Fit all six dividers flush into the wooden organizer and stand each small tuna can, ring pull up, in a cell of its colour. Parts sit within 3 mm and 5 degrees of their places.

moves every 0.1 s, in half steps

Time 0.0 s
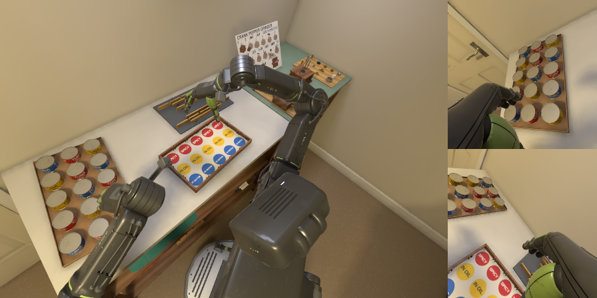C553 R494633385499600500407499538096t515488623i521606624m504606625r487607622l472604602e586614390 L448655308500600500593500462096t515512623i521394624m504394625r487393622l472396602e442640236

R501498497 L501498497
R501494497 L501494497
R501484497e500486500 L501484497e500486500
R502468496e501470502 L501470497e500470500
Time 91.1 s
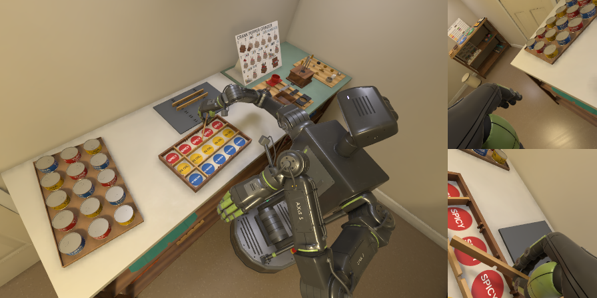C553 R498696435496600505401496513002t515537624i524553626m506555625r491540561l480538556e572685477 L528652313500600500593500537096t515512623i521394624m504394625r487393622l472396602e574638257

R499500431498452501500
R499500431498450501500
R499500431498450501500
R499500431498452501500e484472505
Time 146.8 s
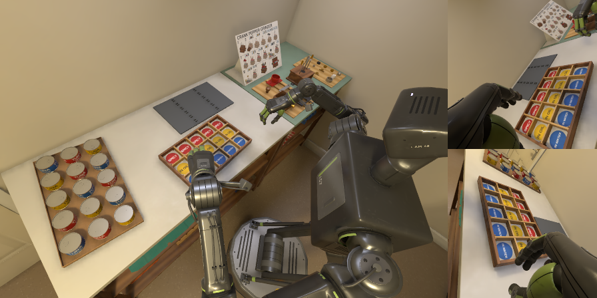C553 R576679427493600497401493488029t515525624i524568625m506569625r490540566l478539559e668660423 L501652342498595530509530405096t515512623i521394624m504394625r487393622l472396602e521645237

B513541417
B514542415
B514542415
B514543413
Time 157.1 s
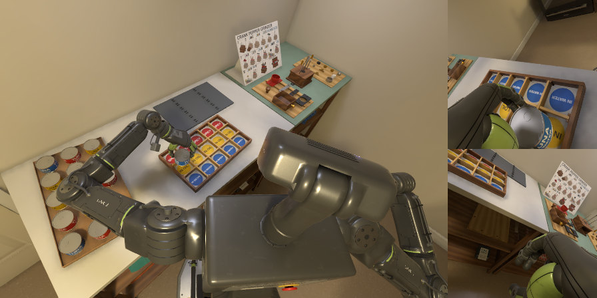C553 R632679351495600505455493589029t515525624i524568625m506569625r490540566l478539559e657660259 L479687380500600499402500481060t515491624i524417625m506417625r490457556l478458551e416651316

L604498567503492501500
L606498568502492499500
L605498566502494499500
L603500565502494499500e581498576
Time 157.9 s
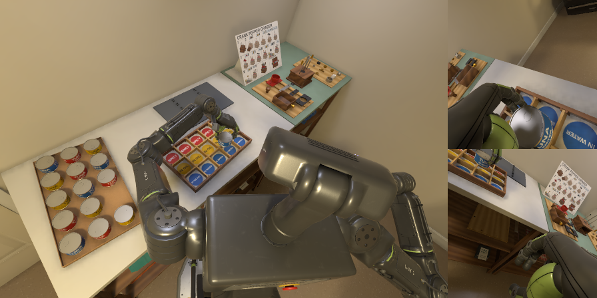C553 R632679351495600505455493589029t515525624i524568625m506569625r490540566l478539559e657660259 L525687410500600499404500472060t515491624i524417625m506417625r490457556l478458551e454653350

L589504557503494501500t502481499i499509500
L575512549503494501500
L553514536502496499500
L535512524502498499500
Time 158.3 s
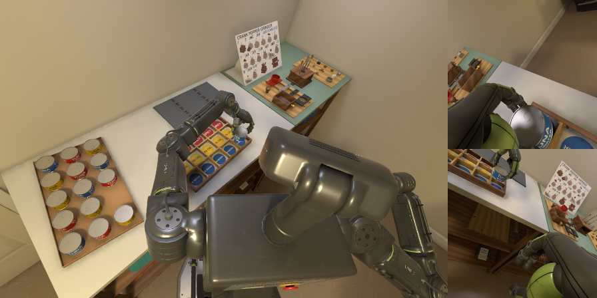C553 R632679351495600505455493589029t515525624i524568625m506569625r490540566l478539559e657660259 L542689421500600499405500468060t516491625i524417626m506417625r490457556l478458551e474650356

L514506513502498499500
hold
hold
hold
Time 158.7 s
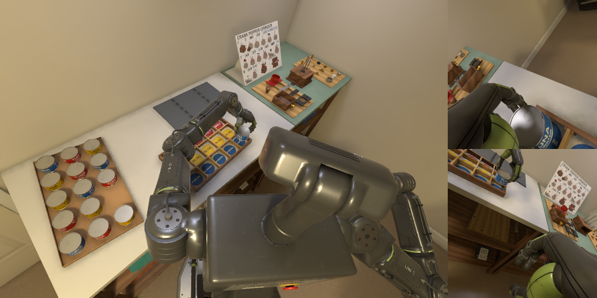C553 R632679351495600505455493589029t515525624i524568625m506569625r490540566l478539559e657660259 L544690423500600500405500467060t516491625i524417626m506417625r490457556l478458551e477649357

hold
hold
L498496497
L496496493
hold
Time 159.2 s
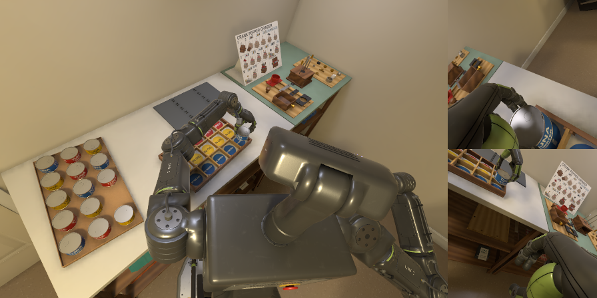C553 R632679351495600505455493589029t515525624i524568625m506569625r490540566l478539559e657660259 L544690422500600500405500467060t516491625i524417626m506417625r490457556l478458551e476650357

hold
hold
L497520499
L496542500
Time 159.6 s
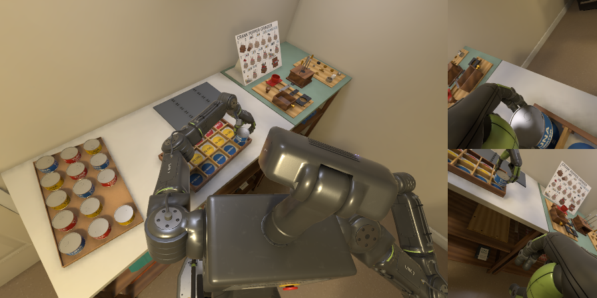C553 R632679351495600505455493589029t515525624i524568625m506569625r490540566l478539559e657660259 L544693422500600500405500467060t516491625i524417626m506417625r490457556l478458551e476650356

L496546500t500482498i499510499
L497536499
L498528497
L498520497
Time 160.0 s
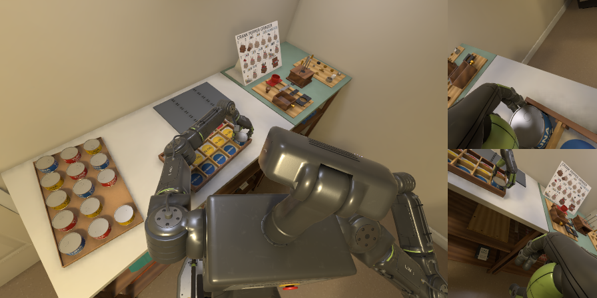C553 R632679351495600505455493589029t515525624i524568625m506569625r490540566l478539559e657660259 L544701422500600500405500467060t516492625i524417625m506417625r490457556l478458551e478654355

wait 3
Lt500490500i500505500m500504500
Lt500501500i500501500m500501500
Lt500502500i500498500m500498500
L499500498t500504500i500496500m500496500
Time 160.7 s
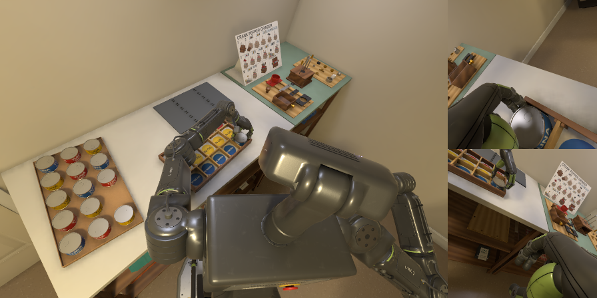C553 R632679351495600505455493589029t515525624i524568625m506569625r490540566l478539559e657660259 L544702422500600500405500467063t515494625i524416625m506417625r490457556l478458551e478655355

Lt500509500i500488500m500488500r500501502l500501501
Lt500511500m500485500r500504504l501502505
Lt500505500m500485500r500501505l500501504
Lm500489500r500501503l501502504
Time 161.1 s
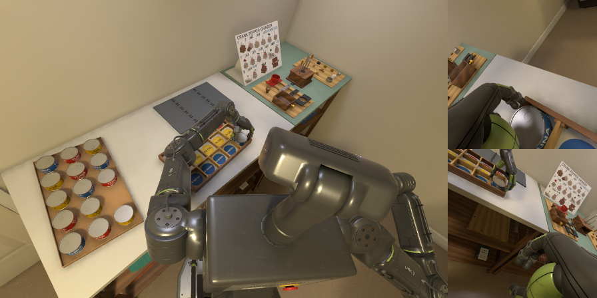C553 R632679351495600505455493589029t515525624i524568625m506569625r490540566l478539559e657660259 L544702423500600500405500467085t515504625i524405625m506403625r490459560l478460554e478655355

L499488498m500498500r500499504l500501504
L496470498m500504500l501501504
L482458492500498500500r500499503e472482504
L458456480500494500500m500504500r500500502
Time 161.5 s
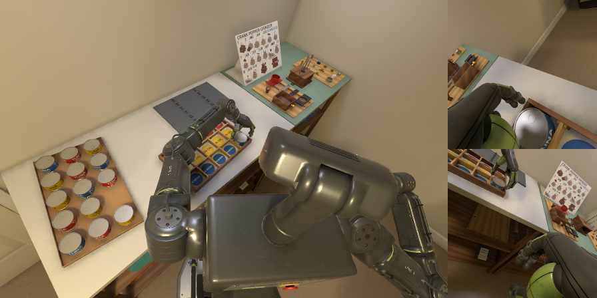C553 R632679351495600505455493589029t515525624i524568625m506569625r490540566l478539559e657660259 L542697422500600500406500467084t515502625i524405625m506403625r490459564l479461558e475653355

L430466467500488500500l500500501
L402482455500484500500r500501501
L388494447500482500500r500501501
L385498444499482498500
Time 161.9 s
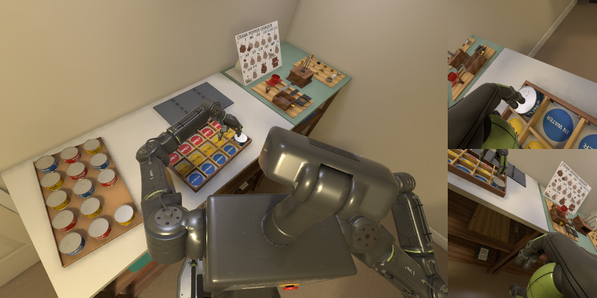C553 R632679351495600505455493589029t515525624i524568625m506569625r490540566l478539559e657660259 L524693413500600501410500457083t515502625i524405625m506405625r490459565l479461559e453656348

L386498446497482499500
L386500446498482501500e401496433
L386498446498482501500
L386500446498482501500
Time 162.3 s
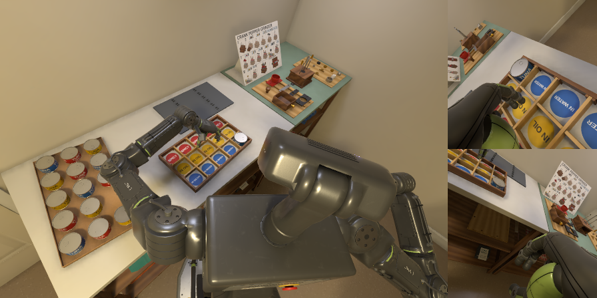C553 R632679351495600505455493589029t515525624i524568625m506569625r490540566l478539559e657660259 L499693402500600500416500445083t515502625i524405625m506405625r490460566l479461559e431656333

L386498446500482500500
L383498445499482498500
L385498444497482499500
L385498444498482501500
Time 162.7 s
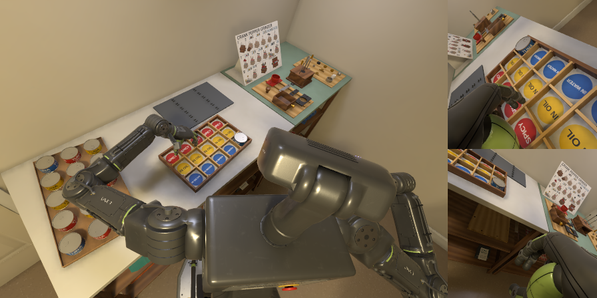C553 R632679351495600505455493589029t515525624i524568625m506569625r490540566l478539559e657660260 L475693390500600500425500434083t515502625i524405625m506405625r490460566l479461559e415652313

L386498446500482500500
L386498446500482500500
L388500447498484501500
L386500446498482501500
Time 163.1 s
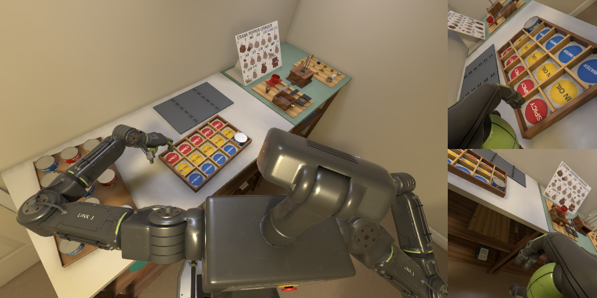C553 R632679351495600505455493589029t515525624i524568625m506569625r490540566l478539559e657660260 L450693379500600500434500425083t515502625i524405625m506405625r490460566l479461559e406640293

L387498448500482500500
L386498446500482500500
L388500447497482499500
L388500447497482499500
